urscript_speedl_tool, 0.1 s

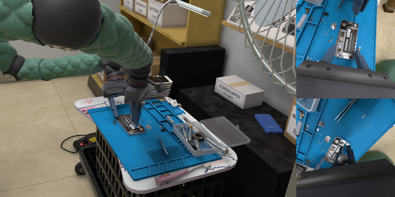R -7 550 1002, 0 100 0, -31 0 -95, 10. L -50 594 1111, 30 74 -60, -89 0 -45, 57. Base. Camera 618, 3 43 90, 100 -6 0

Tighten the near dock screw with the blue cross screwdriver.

speedl(in_tool([0.001, 0.006, 0.001, 0.02, -0.01, 1.49]), a=5) # right
rq_move(254) # right
speedl(in_tool([0.000, 0.000, 0.000, 0.00, 0.00, 0.00]), a=5) # left
rq_move(124) # left
set_base([0.000, 0.000, 0.00])
